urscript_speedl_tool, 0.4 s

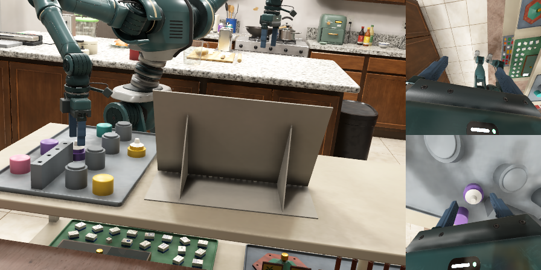R -326 426 1276, 0 100 0, 50 0 -87, 73. L 288 184 1960, 0 100 0, -47 0 -88, 110. Base. Camera 494, 2 29 96, 100 -8 0

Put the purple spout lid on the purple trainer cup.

speedl(in_tool([-0.001, 0.001, 0.081, 0.01, 0.00, -0.26]), a=5) # right
rq_move(85) # right
speedl(in_tool([0.000, 0.000, 0.000, 0.00, 0.00, 0.00]), a=5) # left
rq_move(0) # left
set_base([0.000, 0.000, 0.000])
